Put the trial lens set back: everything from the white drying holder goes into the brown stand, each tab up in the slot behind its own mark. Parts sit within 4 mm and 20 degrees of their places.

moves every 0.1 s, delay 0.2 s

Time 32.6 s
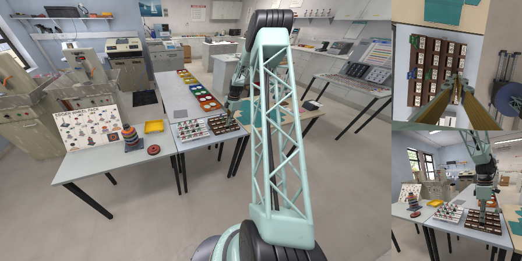C541 R572679476500600500533500406002e563513390

R500507500
R500503500
hold
R500501500
hold
R500501500500500500512
hold
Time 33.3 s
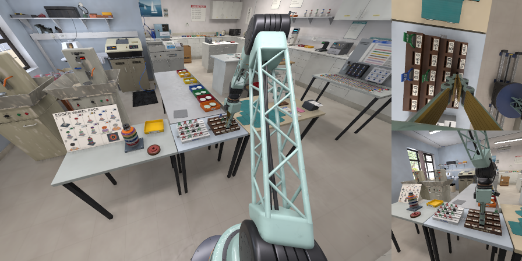C541 R572683476500600500533500406002e563516392

R500500500
R500498500
R500497500
R500493500
R498487500
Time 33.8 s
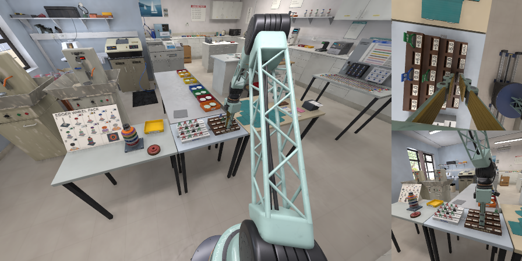C541 R572683476500600500533500406018e563516392

R489481497
R478480492
R465485487
R456491484
R452498484
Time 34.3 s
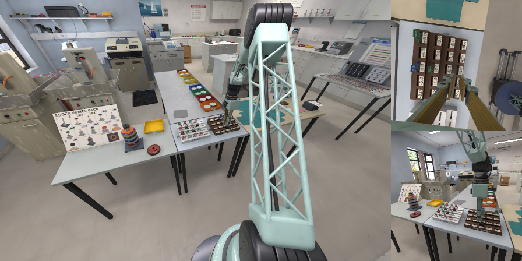C541 R566674474500600501533501406018e560510388

R451499484
R451501483
R451501483
R452501483
R452502483
